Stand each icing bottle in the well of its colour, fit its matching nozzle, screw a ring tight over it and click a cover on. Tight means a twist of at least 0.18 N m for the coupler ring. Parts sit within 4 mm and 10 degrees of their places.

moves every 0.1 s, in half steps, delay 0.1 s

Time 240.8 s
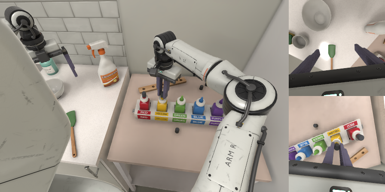C549 R511634372500600500422500562018e548564306 L399611378500600500584500554128e353563322

R500518500
R500524500
R500532500e500504500
R499538498e501508502
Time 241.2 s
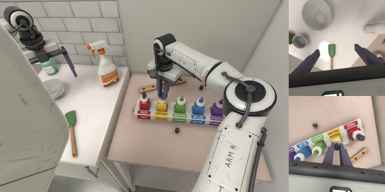C549 R511636372500600501422500562018e548565306 L399611378500600500584500554128e353563322

R501538497
hold
R502516499
R500498500
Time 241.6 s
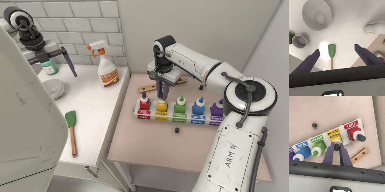C549 R511637372500600501422499562019e548564306 L399611378500600500584500554128e353563322

R500480500
R500466500
R499472498
hold
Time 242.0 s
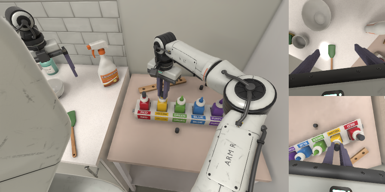C549 R512634372500600500422500562018e548563306 L399612379500600500584500554128e353563322

R498496501
hold
hold
hold
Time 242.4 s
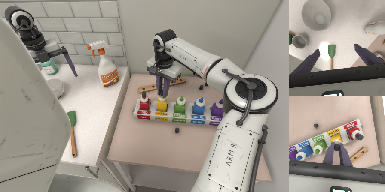C549 R511632372500600500422500562018e547563306 L399611378500600500584500554128e353563322

hold
R500508500
R500516500
R500520500
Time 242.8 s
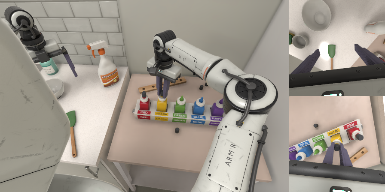C549 R511633371500600500422500562018e547563306 L399611378500600500584500554128e353563322

R500520500500500500517
R500514500
hold
hold
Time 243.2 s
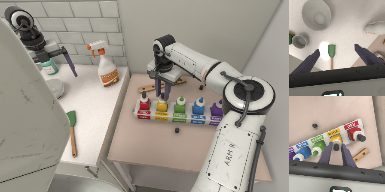C549 R511637372500600500422500562035e548565306 L399611378500600500584500554128e353563322

hold
hold
R500482500
R501458497
R507432489
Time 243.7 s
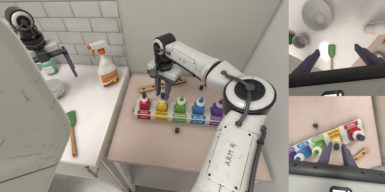C549 R511634372500600500422500562035e548564306 L399612378500600500584500554128e353563322

R516418476
R529428449
R543454426
R550490414e572490431
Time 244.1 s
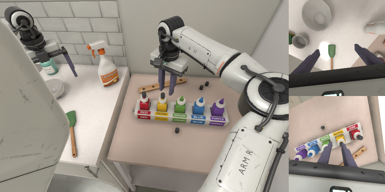C549 R516619363500600500422500562035e552557300 L399612378500600500584500554128e353563322

R548522415
R539556431
R529584449
R517598468
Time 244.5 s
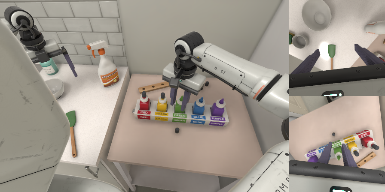C549 R525626347500600501422500562035e567558286 L399611378500600500584500554128e353563322

R510604482
R505606492
R501600497e500532512
R500578500e500520507
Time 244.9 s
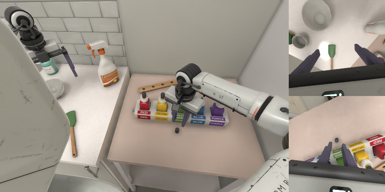C549 R527649343500600500422500562035e572568284 L399611378500600500584500554128e353563322

R500550500
R500524500
hold
hold
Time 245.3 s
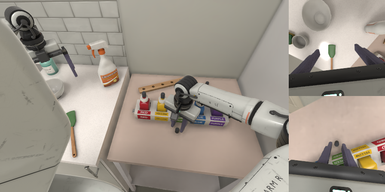C549 R527658343500600500422500562035e571571286 L399611378500600500584500554128e353563322

hold
R500512500
R500528500
R500538500
R500536500
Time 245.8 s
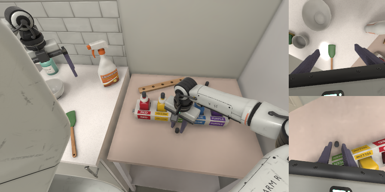C549 R527661343500600500422500562035e571573286 L399611378500600500584500554128e353563322

R500522500
hold
hold
R500498500500500500472
hold
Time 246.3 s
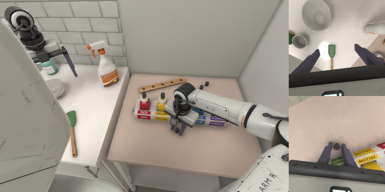C549 R527666343500600500422500562035e571575287 L399611378500600500584500554128e353563322

R498500501
hold
hold
hold
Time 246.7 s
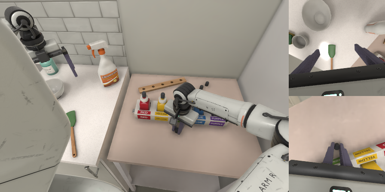C549 R527666343500600500422500562018e571575287 L399611378500600500584500554128e353563322

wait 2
R500482500
R500460500
R501432502
R501410502
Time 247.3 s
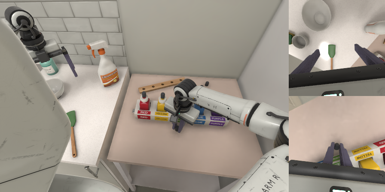C549 R527660343500600500422500562018e571573286 L399611378500600500584500554128e353563322

R502400511e498460489
R505402523e488458500
R509410541
R514422560
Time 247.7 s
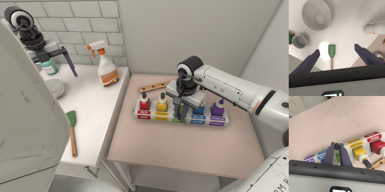C549 R528638347500600500422500562018e571565284 L399611378500600500584500554128e353563322

R516444578
R518466585
R514484571
R512494549
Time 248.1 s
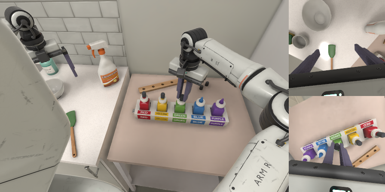C549 R532627363500600499422500562018e562561293 L399612378500600500584500554128e353563322

R507500526
hold
hold
hold
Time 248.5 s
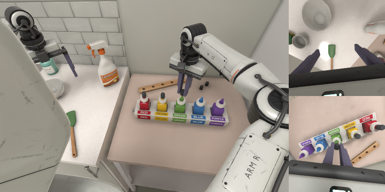C549 R533627368500600500421500562018e558562298 L399611378500600500584500554128e353563322

R500504500
R500510500
R500520500
R500528500
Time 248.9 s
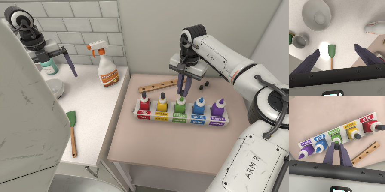C549 R533629368500600500422500562018e558562298 L399611378500600500584500554128e353563322

R502528499
R502526499
R500524500
R500520500
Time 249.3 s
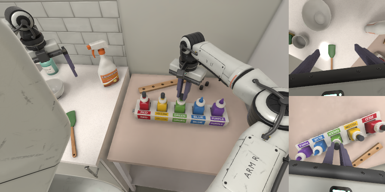C549 R533635368500600500421500562018e559565298 L399611378500600500584500554128e353563322

R500522500
R500530500
R500538500498500501500
R500544500
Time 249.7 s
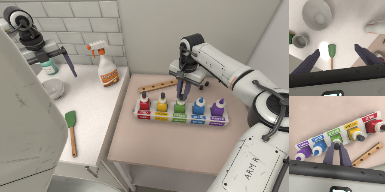C549 R533635368501600501422500562018e559565298 L399611378500600500584500554128e353563322

R500544500
R499536498
R501522497
R501506497
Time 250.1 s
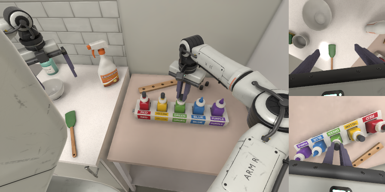C549 R533636368501600501422500562018e559566298 L399611378500600500584500554128e353563322

R499488498e496488500
R499474498
R500474500
hold
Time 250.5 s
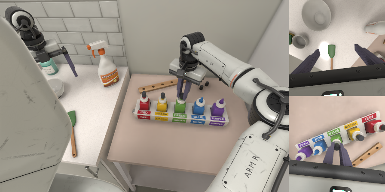C549 R533633368500600500422500562018e559564297 L399611378500600500584500554128e353563322

R500496500
hold
R499498498
R499504498
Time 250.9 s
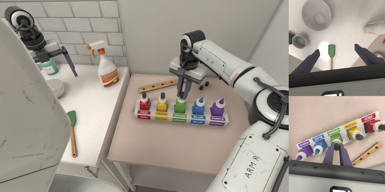C549 R533632368500600500422500562018e559564297 L399611378500600500584500554128e353563322

R499512498
R500516500
R500516500500500500517
R500510500
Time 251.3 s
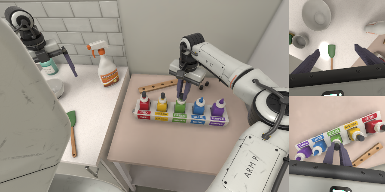C549 R533635368500600500421500562018e559565298 L399611378500600500584500554128e353563322

hold
hold
hold
hold
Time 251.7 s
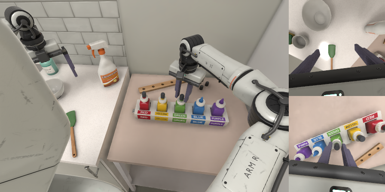C549 R533636368500600500421500562035e559565298 L399611378500600500584500554128e353563322

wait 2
R500482500503500498500
R505464504507500496500
R528468530511500491500
R553486561516500488500
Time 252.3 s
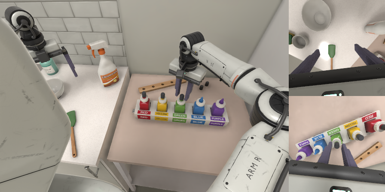C549 R534632369502600503421500562035e560563297 L399611378500600500584500554128e353563322

R568498578518500487500
R573500582518500487500
R573500582519500486500
R574502583521500484500
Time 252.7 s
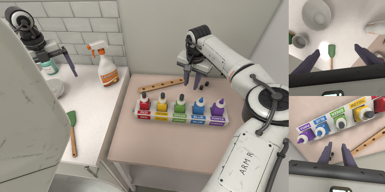C549 R547630384511598515421500562035e556564300 L399611378500600500584500554128e353563322

R573514582521500484500
R570526581519500486500
R565548573518500484500
R554568563520500483500
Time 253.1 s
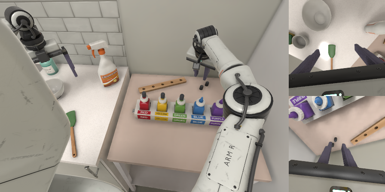C549 R563633401522594528422500562035e548570307 L399611378500600500584500554128e353563322

R540586545521500484500
R525592529519500486500
R512578516514500489500
R503552508510500494500
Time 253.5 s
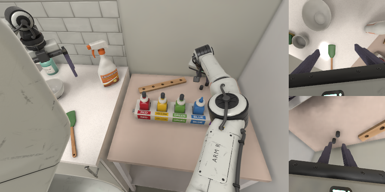C549 R572650411532586540422500562035e546582310 L399611378500600500584500554128e353563322

R501526502
hold
hold
hold
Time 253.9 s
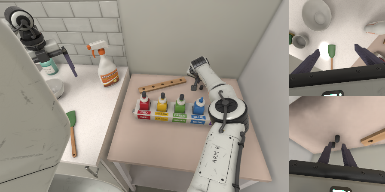C549 R573657412535583544422500562035e547585309 L399611378500600500584500554128e353563322

R500512500
R500528500
R500538500
R500536500
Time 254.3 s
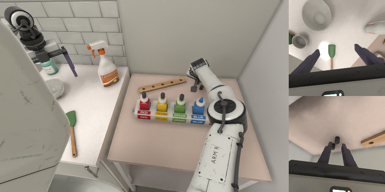C549 R573660412534583543422500562035e547586310 L399611378500600500584500554128e353563322

R498522501
hold
hold
R500498500502500499472
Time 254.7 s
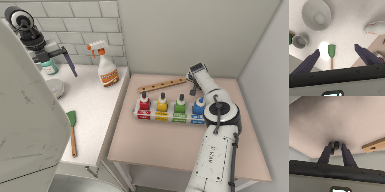C549 R573665412534583544422500562035e545590310 L399611378500600500584500554128e353563322

hold
hold
hold
hold
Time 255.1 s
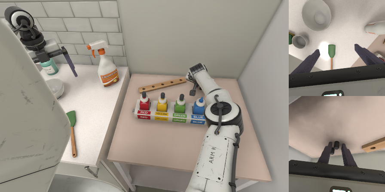C549 R573665412535583544422500562035e546589310 L399611378500600500584500554128e353563322

hold
hold
hold
R500484500
R500462500
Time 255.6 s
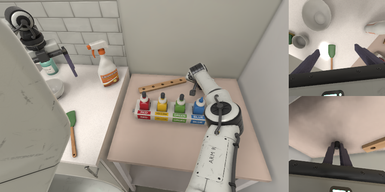C549 R573665412535583544422500562018e546589310 L399611378500600500584500554128e353563322

R499430498e511454495 Le500500500
R500408496498500501500e514442491
R497400488e520438483
R491402478
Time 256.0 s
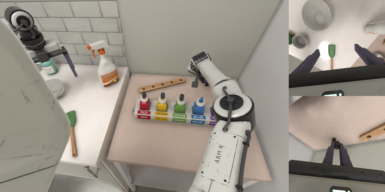C549 R573648412535583544422500562018e548580308 L399611378500600500584500554128e353563322

R485412457
R478424438
R473444423
R468464411
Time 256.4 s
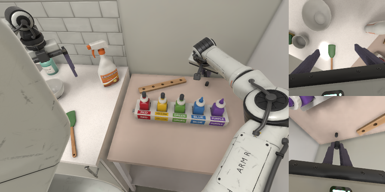C549 R568629401535583544422500562018e557566299 L399611378500600500584500554128e353563322

R466482405
R464494402
R464500402e536486442
R466502408e531490445
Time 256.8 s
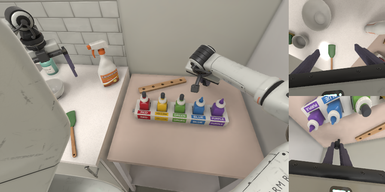C549 R561625380535582545422499562018e569560285 L399611378500600500584500554128e353563322

R474504429e522498460
R485504453e513500475
R492504476
hold
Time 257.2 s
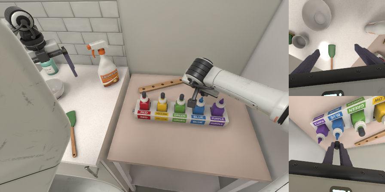C549 R556625366535583544422500562018e574559275 L399611378500600500584500554128e353563322

hold
hold
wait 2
R500506500
R500512500
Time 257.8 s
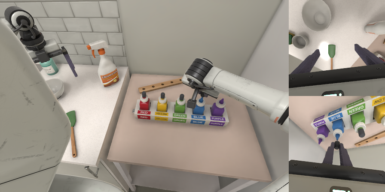C549 R555626366535583544422500562018e574559275 L399611378500600500584500554128e353563322

R500520500
R500524500e505516504
R500526500e508522502
R499528498e505520504
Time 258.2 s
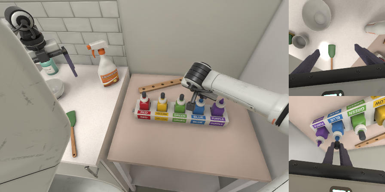C549 R555630366535583544422500562018e574561276 L399611378500600500584500554128e353563322

R500524500e502514503
R500518500
R499522498
R499530498
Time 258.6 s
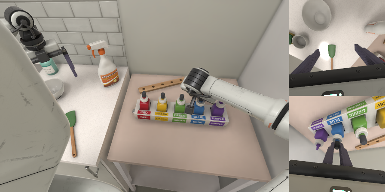C549 R555633366535582545422500562018e575564276 L399611378500600500584500554128e353563322

R501538497
R501544497
R501544497
hold
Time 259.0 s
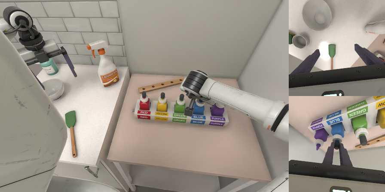C549 R555634366536581546422499563019e575564277 L399611378500600500584500554128e353563322

R500528500
R500510500
R499494498
R499480498
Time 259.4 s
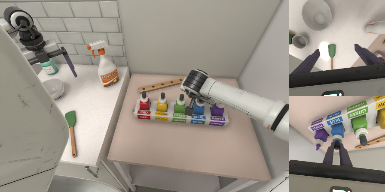C549 R555634366535582545422500562018e575564277 L399612378500600500584500554128e353563322

R500478500
hold
R498496501
hold
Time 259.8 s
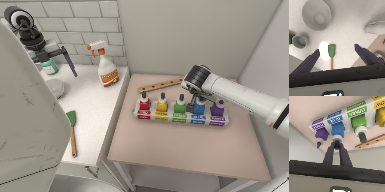C549 R555631366535583544422500562018e575564276 L399611378500600500584500554128e353563322

hold
R499508498
R500518500500500500517
R500514500
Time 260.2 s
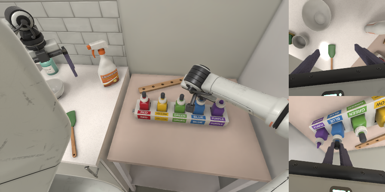C549 R555632366535583544422500562018e575564276 L399611378500600500584500554128e353563322

hold
hold
hold
hold
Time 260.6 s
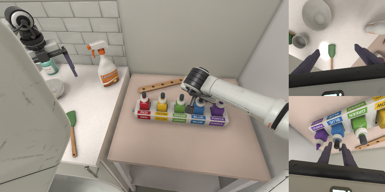C549 R555633366535583544422500562035e575564276 L399611378500600500584500554128e353563322

hold
hold
hold
R500502500
hold
R500502500
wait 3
R500484500502500499500
R503468505
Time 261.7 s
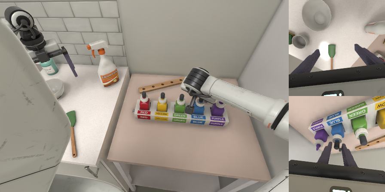C549 R555634366535583544422500562035e575564276 L399611378500600500584500554128e353563322

R517470532503500498500e491484508
R532480562504500495500
R538492580506500494500
R542500585507500496500
